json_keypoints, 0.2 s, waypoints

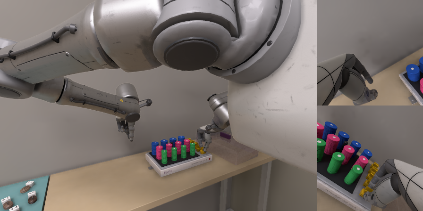R 533 -166 68, 7 -1 -100, 100 -2 7, 0, tips 17 40 134, 18 60 134, 7 49 68, -11 47 60. L 622 180 164, -1 -9 -100, -100 -4 1, 7, tips 16 -34 134, 17 -68 135, 7 -47 80, -11 -43 71. Base. Camera -109 379 466, 88 -42 -21, -43 -90 -2
{"right": {"points": [524.1, -164.8, 187.7, 522.6, -166.0, 67.3, 542.5, -166.3, 68.7], "thumb": [16.8, 39.9, 133.6], "index": [17.5, 59.9, 134.4], "middle": [7.1, 48.5, 67.8], "ring": [-10.9, 46.5, 60.3]}, "left": {"points": [622.8, 190.8, 283.7, 608.2, 179.0, 164.4, 635.4, 180.1, 164.1], "thumb": [15.8, -33.7, 133.8], "index": [17.0, -67.5, 134.9], "middle": [7.1, -46.7, 80.1], "ring": [-10.6, -43.2, 71.3]}, "base": [0.0, 0.0, 0.000]}

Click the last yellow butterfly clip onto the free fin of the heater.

{"right": {"points": [525.6, -164.3, 190.1, 523.1, -165.8, 69.7, 543.1, -166.1, 71.0], "thumb": [20.4, 70.2, 119.9], "index": [23.5, 31.9, 120.1], "middle": [7.0, 48.1, 68.2], "ring": [-10.9, 45.9, 60.8]}, "left": {"points": [622.8, 190.8, 284.6, 608.3, 178.9, 165.3, 635.7, 180.0, 165.0], "thumb": [16.1, -33.6, 133.8], "index": [16.9, -67.3, 134.9], "middle": [7.0, -46.7, 80.2], "ring": [-10.6, -43.2, 71.4]}}
